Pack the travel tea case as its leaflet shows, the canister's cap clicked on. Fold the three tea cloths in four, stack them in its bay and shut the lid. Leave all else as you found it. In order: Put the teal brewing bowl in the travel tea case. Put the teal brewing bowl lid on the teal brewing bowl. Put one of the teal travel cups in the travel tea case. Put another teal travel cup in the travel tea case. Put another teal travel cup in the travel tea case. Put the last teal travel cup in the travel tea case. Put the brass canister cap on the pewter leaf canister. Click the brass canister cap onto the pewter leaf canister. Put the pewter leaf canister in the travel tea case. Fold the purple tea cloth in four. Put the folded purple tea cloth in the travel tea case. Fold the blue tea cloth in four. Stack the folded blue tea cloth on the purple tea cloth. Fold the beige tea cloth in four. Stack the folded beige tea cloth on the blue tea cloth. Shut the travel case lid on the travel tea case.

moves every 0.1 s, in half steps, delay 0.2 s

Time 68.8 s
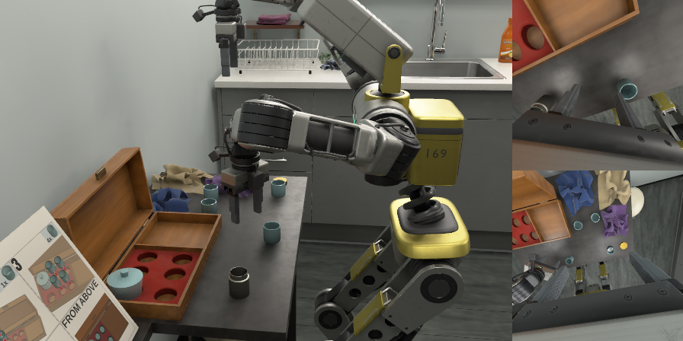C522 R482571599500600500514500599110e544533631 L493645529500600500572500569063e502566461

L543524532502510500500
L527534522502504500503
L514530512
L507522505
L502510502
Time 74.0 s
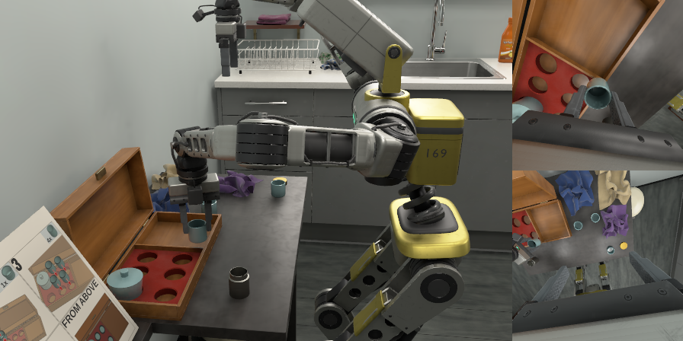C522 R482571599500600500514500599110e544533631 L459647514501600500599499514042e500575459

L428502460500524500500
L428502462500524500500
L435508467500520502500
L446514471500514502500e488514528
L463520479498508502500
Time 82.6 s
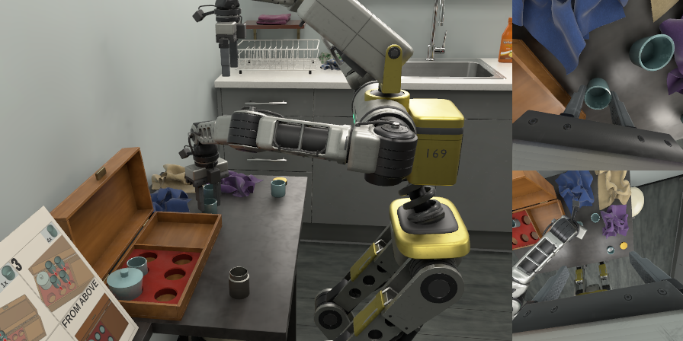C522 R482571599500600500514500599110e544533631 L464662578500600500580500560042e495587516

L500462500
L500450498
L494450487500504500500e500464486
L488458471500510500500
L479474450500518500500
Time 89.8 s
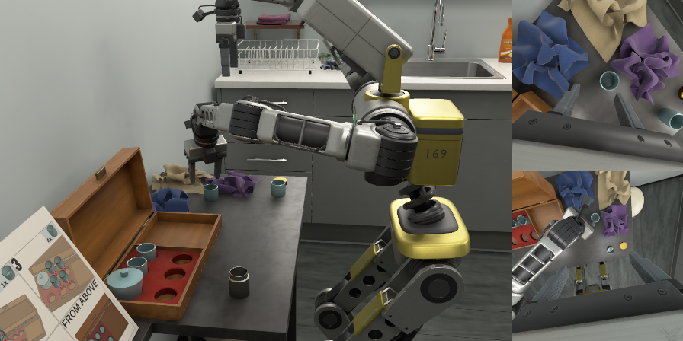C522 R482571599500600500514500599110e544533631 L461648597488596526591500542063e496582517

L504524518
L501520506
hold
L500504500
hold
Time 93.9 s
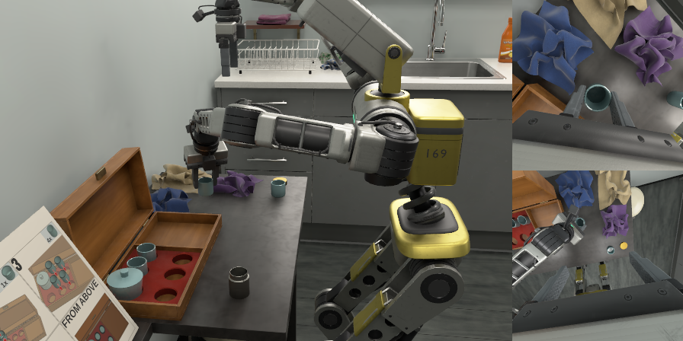C522 R482571599500600500514500599110e544533631 L461648580491595530595500530043e492579496

L494500412498518498500e505500423
L494500412500518498500
L492500410500518500500
L494500410500518500500
L494500410500516500500e521502430
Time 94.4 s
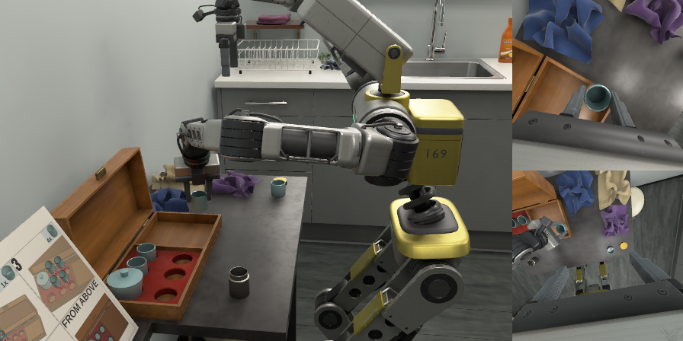C522 R482571599500600500514500599110e544533631 L459648556496595531599500513043e494580474

L494500412498516500500
L494500414498516500500
L494502414500516498500
L494502414500516498500
L493504418500514500500
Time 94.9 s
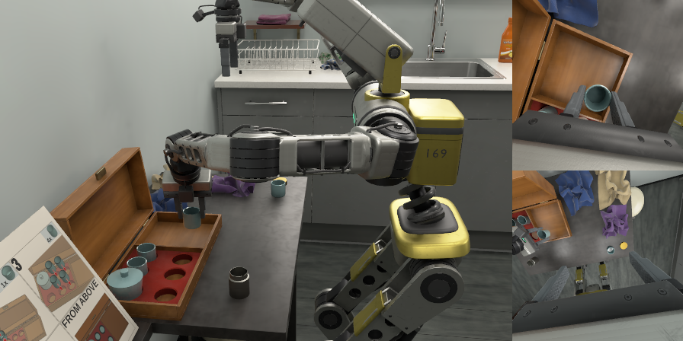C522 R482571599500600500514500599110e544533631 L457648532501595531600500497043e500582457

L492508428500512500500e521506465
L489516449500508500500e513504480
L488522469
L490522485
L493514493
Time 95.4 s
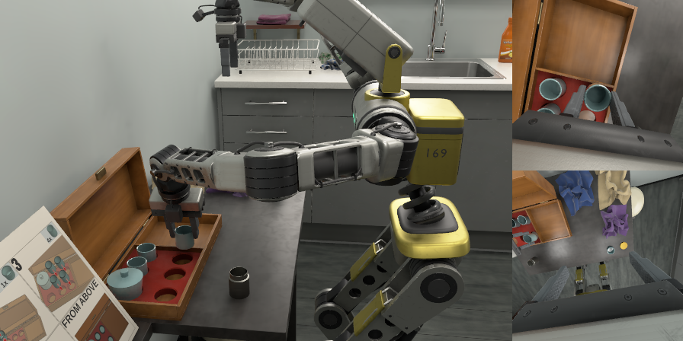C522 R482571599500600500514500599110e544533631 L455651514504595531599500487043e505585449

hold
hold
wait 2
L500504502
L498510502
L498518500
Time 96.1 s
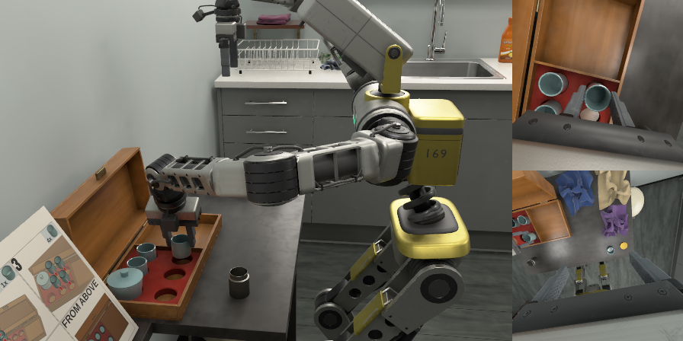C522 R482571599500600500514500599110e544533631 L454653512504595531599500487043e505586449

L500520500
L500522500
L500522500
L500516500
L500510500
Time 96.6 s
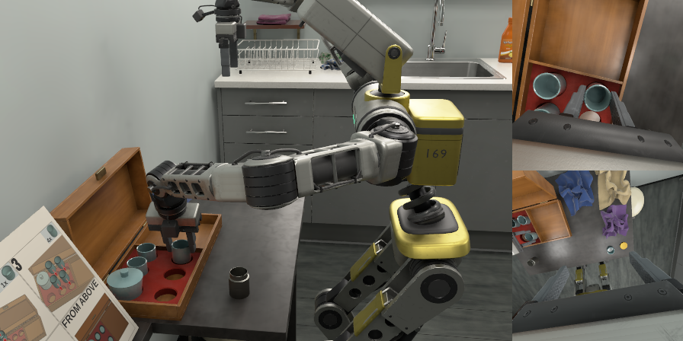C522 R482571599500600500514500599110e544533631 L454658512504595531599500487043e504588449

L500506500
hold
hold
L500500500500502500510
L500500500500502500508
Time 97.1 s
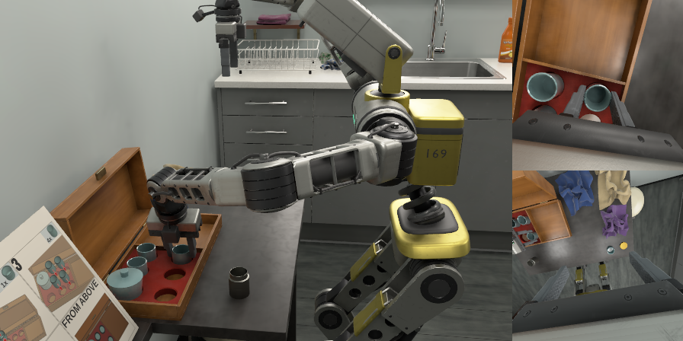C522 R482571599500600500514500599110e544533631 L454660512504595531599500487043e504589450

hold
hold
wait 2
L500492498
L500482500
L503466504
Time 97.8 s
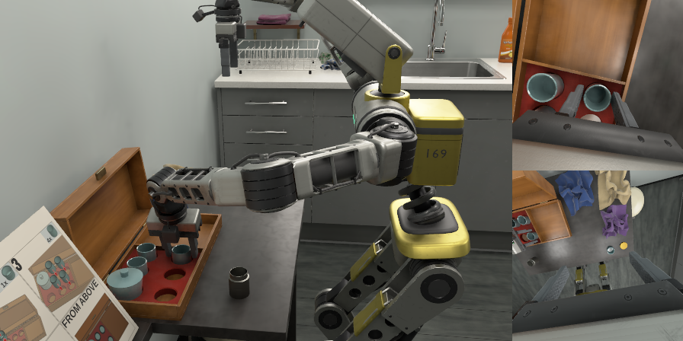C522 R482571599500600500514500599110e544533631 L454660512505595531599500486051e504589450

L505456509500498500503
L515460524500496500500e500476502
L526470543500496500500e497472508
L535482560500494500500
L540490569500494500500
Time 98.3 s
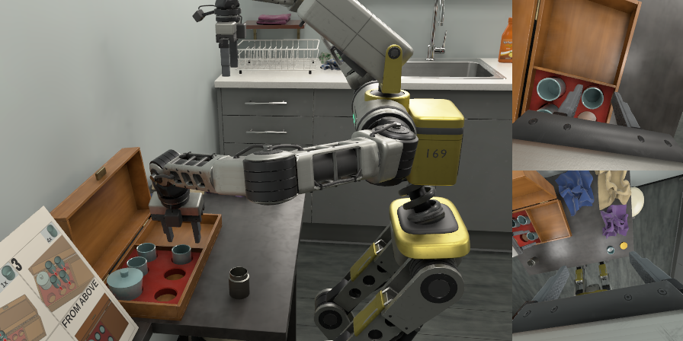C522 R482571599500600500513500599110e544533631 L457650518504595531599500488054e504584450

L545494575500494500500
L545494575500492500504
L545496575500492500500
L545496575500494500500e480484545
L545494575500494500500e481478551
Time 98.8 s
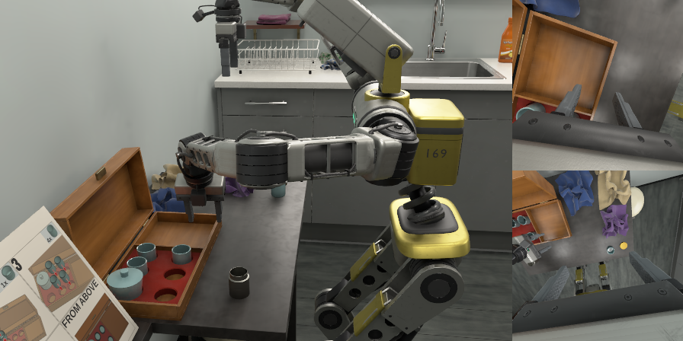C522 R482571599500600500514500599110e544533631 L468649537501595531600500495058e500581458

L545494575500492500503e483480551
L545494575502492500500e483486555
L543494575502494500500e484486561
L542496573500492500500
L544498573500492500500
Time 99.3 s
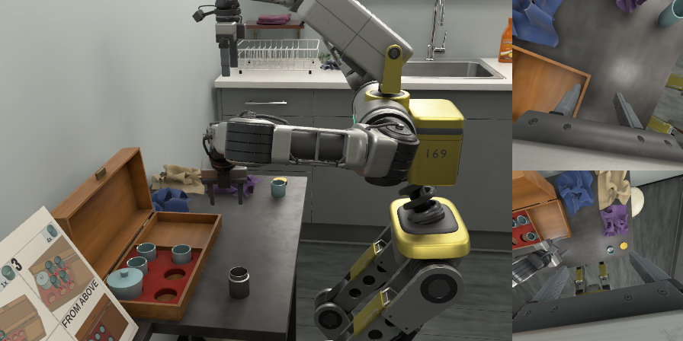C522 R482571599500600500513500599110e544533631 L480647558499595531600500501061e495576473

L546500572500490498500
L546500572500490500503e496488573
L546502572502490500500e501486577
L546502572502490500500
L546502572500490500500
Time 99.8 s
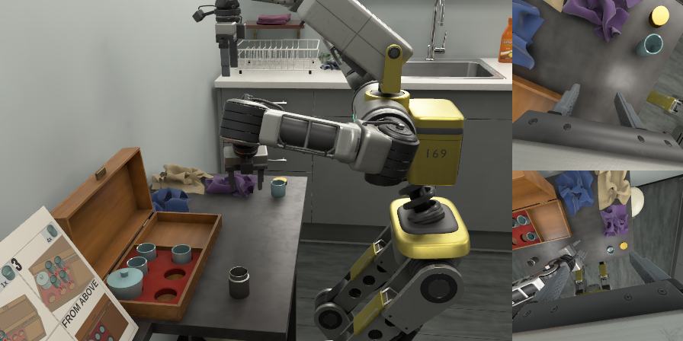C522 R482571599500600500514500599110e544533631 L492647576497595530600500509064e493573488

L548502572500490500500
L548502572500490500500
L546504572500488500500e523496582
L546504570502490500500
L543508565502490500500
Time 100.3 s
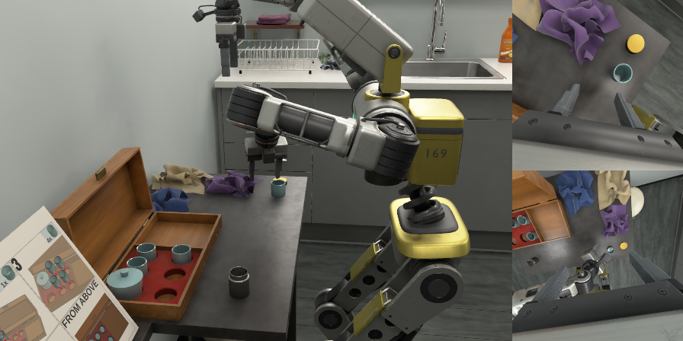C522 R482571599500600500514500599110e544533631 L506648598494595530598500521064e497572514

L533516550
L521524533500496500500
L510524515
L503518506
L500510500
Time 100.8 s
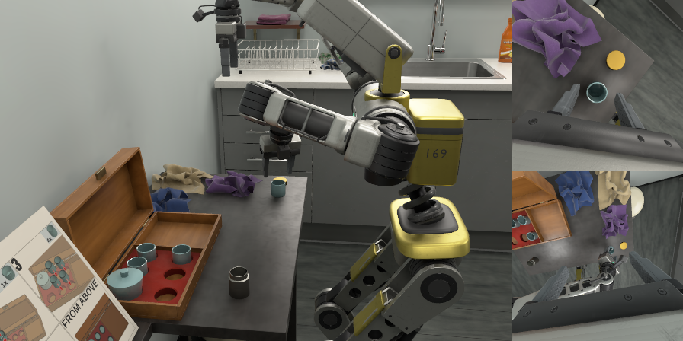C522 R482571599500600500514500599110e544533631 L513652609492595529597500526064e501574526

hold
hold
L498500500
hold
L500508500
L500516500500500500496
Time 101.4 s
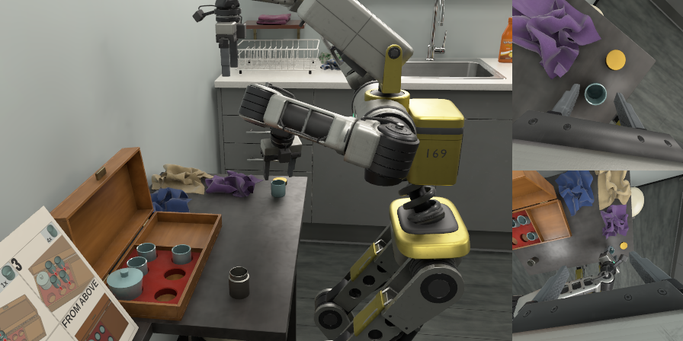C522 R482571599500600500514500599110e544533631 L513654609492595530597500526064e502576527

L500526500
L500534500500500500495
L502532500e496528503
L502522500e494530497
L500510498
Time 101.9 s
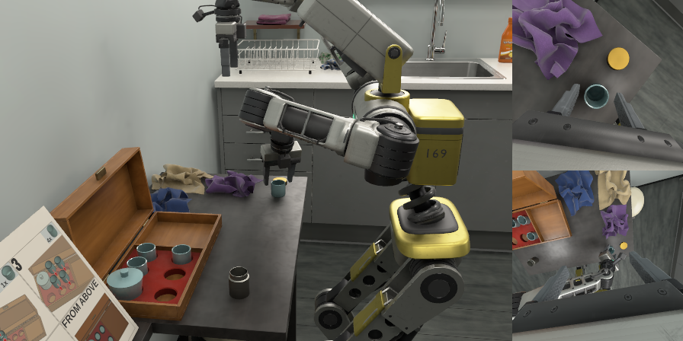C522 R482571599500600500514500599110e544533631 L513659609492595530597500526064e502579528

hold
L500500500
L500500500500500500495
hold
L500500500500500500495
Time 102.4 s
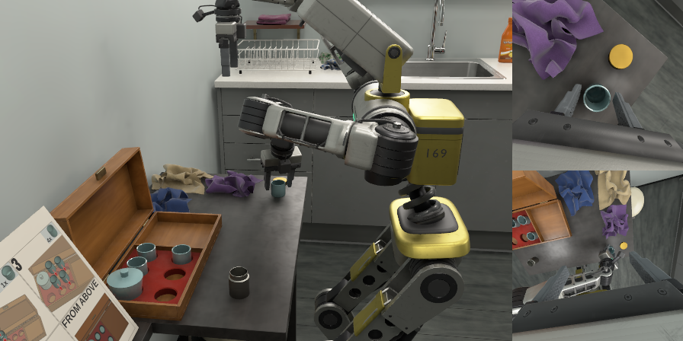C522 R482571599500600500514500599110e544533631 L514662609492595530597500526059e501583528

hold
L500500500500500500495
hold
L500500500500500500495
hold
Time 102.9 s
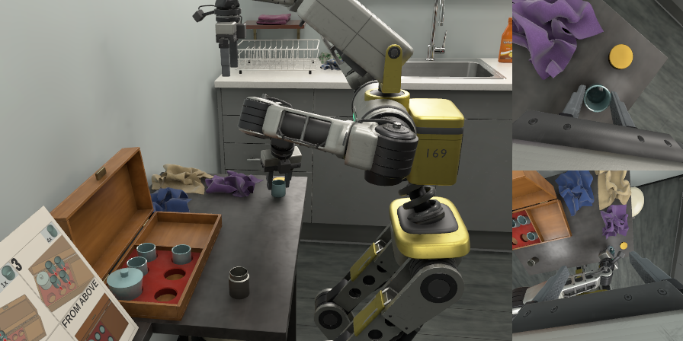C522 R482571599500600500514500599110e544533631 L513662609492595530597500526044e501583528

L500500500500500500495
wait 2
L500490500
L500480500
L500462500
L499450496
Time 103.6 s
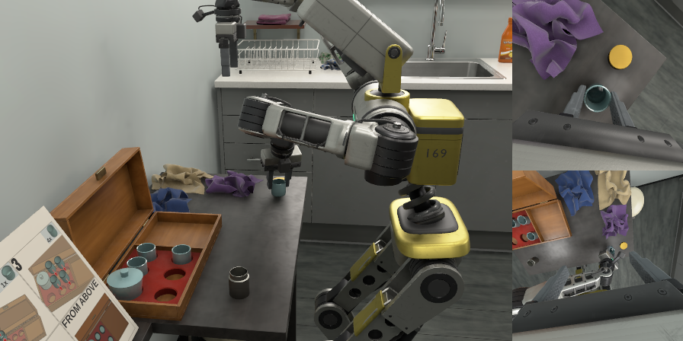C522 R482571599500600500514500599110e544533631 L514661609492595530597500526043e501583528

L494452483
L485462466500502500500
L476478443500506500500e480476440
L469488426500508500500e475480425
L468494416500508500500e476488414
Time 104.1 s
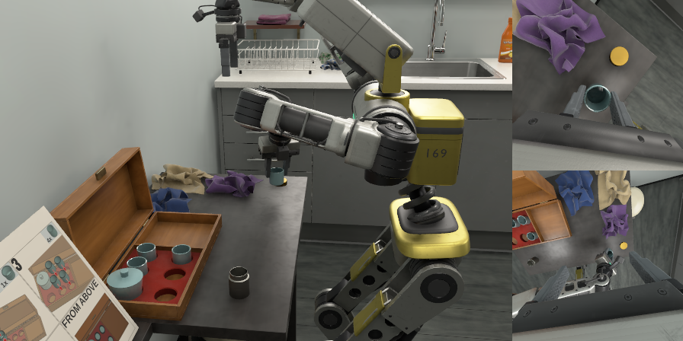C522 R482571599500600500514500599110e544533631 L511649602493595530597500524043e498575519

L468496416500508500500e482490414
L468498418498508500500e486496413
L469496420498508500500e492494416
L469498420500508500500
L468498418500506500500
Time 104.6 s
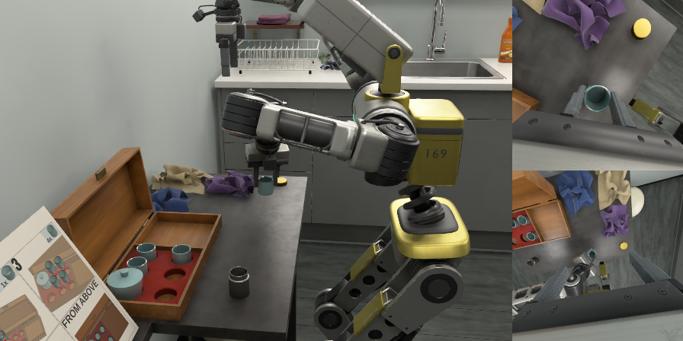C522 R482571599500600500514500599110e544533631 L502648579495595531599500516043e493573495

L468496418498506498500
L466496418498508498500
L466496416500508500500e520502412
L466496414500508500500e526502414
L464496418500508500500e529508419
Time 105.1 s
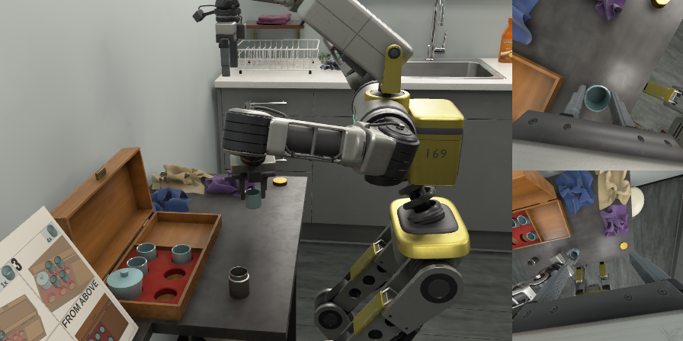C522 R482571599500600500513500599110e544533631 L493647556497595531600500509043e496574470

L463498422498508500500e529512431
L458500427498508500500e528510442
L452500430500508500500
L448500429500508500500
L447500427500510500500
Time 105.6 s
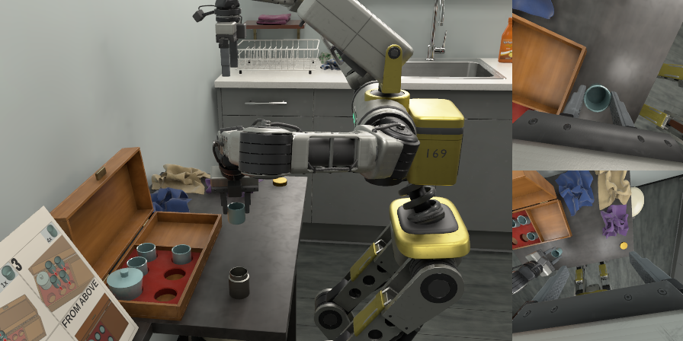C522 R482571599500600500514500599110e544533631 L484647537499595531600500503043e502576455

L445500427500510500500
L445500427498508500500
L448500429498508502500e517504479
L450500430500508502500
L448500431500508500500
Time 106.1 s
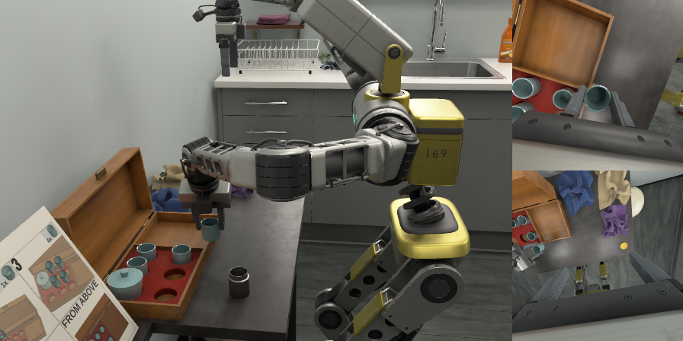C522 R482571599500600500514500599110e544533631 L468647515502595531600500494043e510581443

L450502432500508500500
L456508442498508500500
L461516455498506500500
L468522474
L478528489
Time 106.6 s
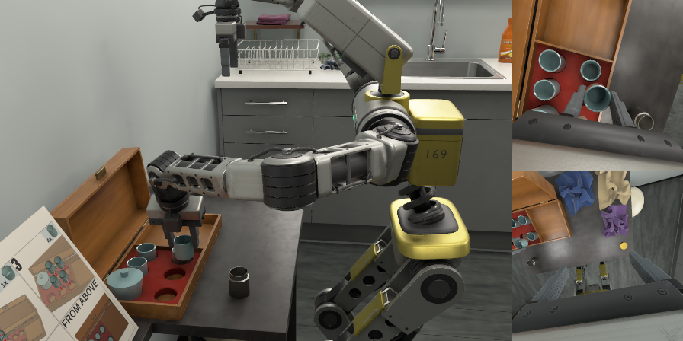C522 R482571599500600500514500599110e544533631 L455648499505595531599500487043e511584441

L485522496
L492514497
L496506499
hold
hold
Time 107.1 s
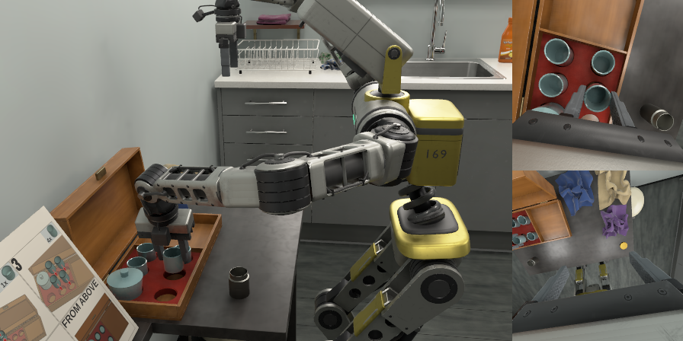C522 R482571599500600500514500599110e544533631 L451653497504595530599500487043e509587443

L500504502e498494502
L500510500
L500516500
L500522500
L500522500
L500520500
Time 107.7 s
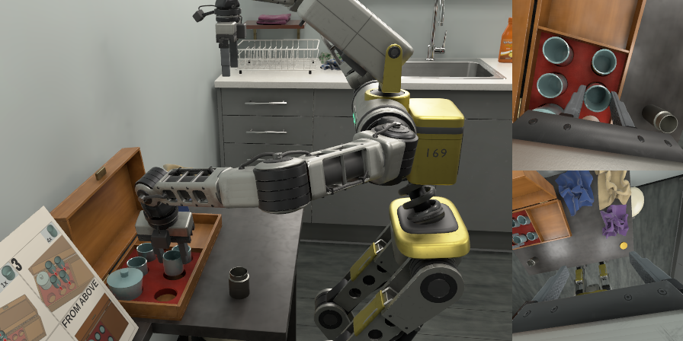C522 R482571599500600500514500599110e544532631 L451655497504595530599500486043e509587443

L500516500
L500512500
hold
hold
L500502498500500500510
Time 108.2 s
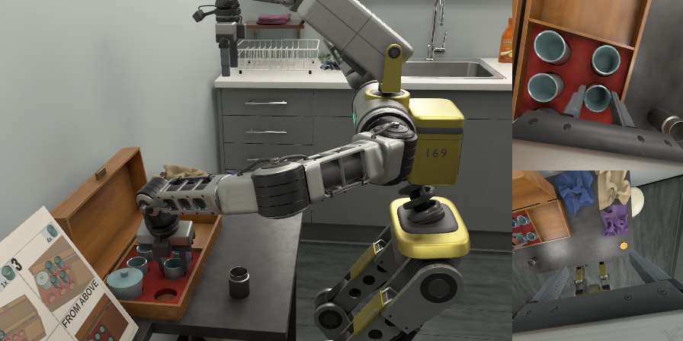C522 R482571599500600500514500599110e544532631 L451660497504595530599500487043e508589444

L500502500500500500508
hold
L500500500
hold
hold
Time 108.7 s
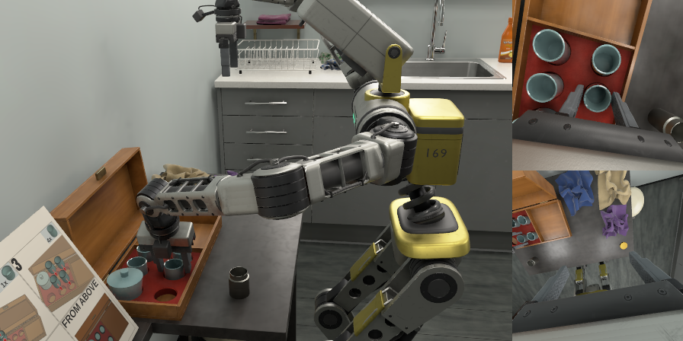C522 R482571599500600500514500599110e544532631 L451661497504595530599500486051e508589444

L500490500
L500478500
L503462504
L506454513502500500503
L517460532502498500500e502480500
L527474551502498500500e499480504
L536486568504496499500e493488509
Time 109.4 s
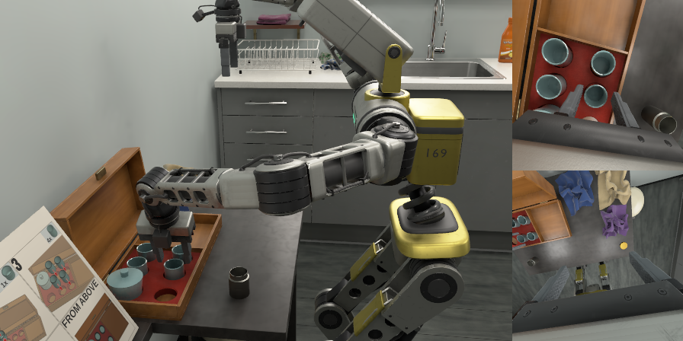C522 R482571599500600500514500599110e544533631 L452652499504595531599500487054e509585443

L539492575504496499500e491492511
L541496579504496499500e486492518
L544496583504496499503e485488522
L544496583504496499500
L544494581504496499504
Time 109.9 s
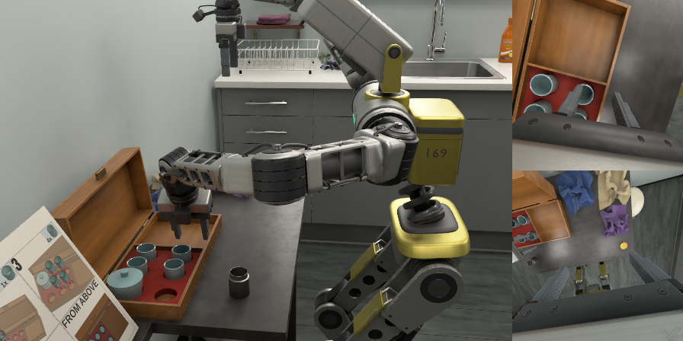C522 R482571599500600500514500599110e544533631 L462649518503594534600500490054e506582447

L544494581506496499500
L544496581504496499500
L544496581504496499500e476484546
L542494583504494499500
L542494581504494499500
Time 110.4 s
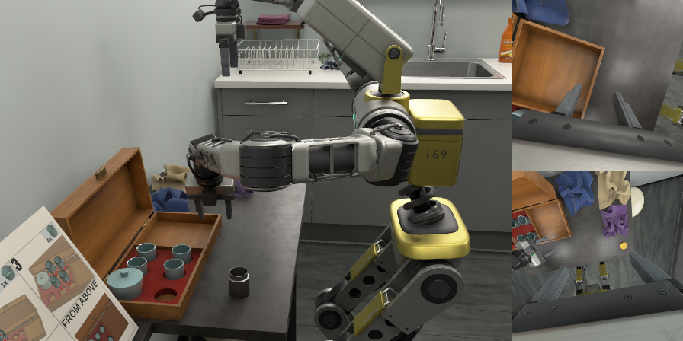C522 R482571599500600500514500599110e544533631 L473648538502593537600500494058e502581454

L544496581506496499504
L543496579506496499500e482488557
L541496577504496499500e483486567
L539498579502496502500e485486569
L540502581504496501500e488490574
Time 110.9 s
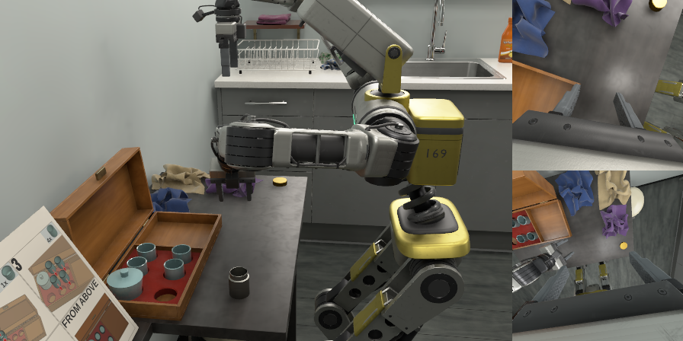C522 R482571599500600500514500599110e544533631 L485647561501591541600500499062e496577470

L540506583504496499500
L538508582502496500503
L536510582
L536510584502496500500e504506586
L538510584e510504585
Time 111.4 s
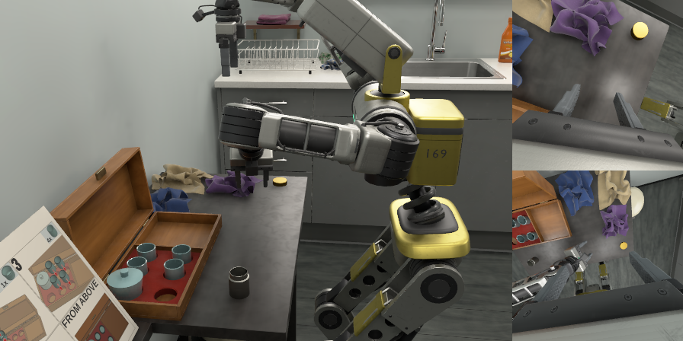C522 R482571599500600500514500599110e544533631 L496648583499590543600500502062e492575491

L538510582502496500500e516506583
L536510582502496502500e520514582
L536510584502496502500e523516578
L536510582502496500500e529514579
L535510578
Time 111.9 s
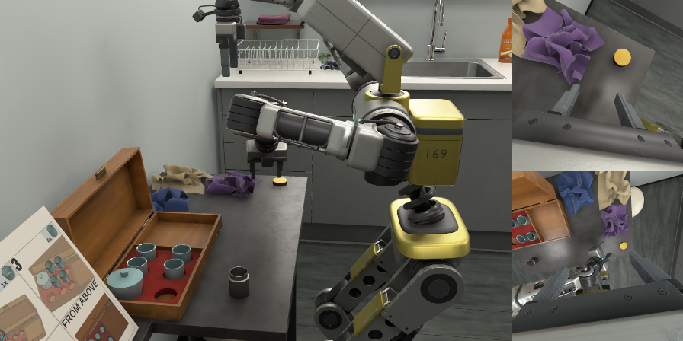C522 R482571599500600500514500599110e544533631 L505651606497590544600500506065e496578514

L532514570502498500500
L527520561502498502500e527540551
L520530546e515574532
L512534531502500500500e507610507
L504528516e508608499
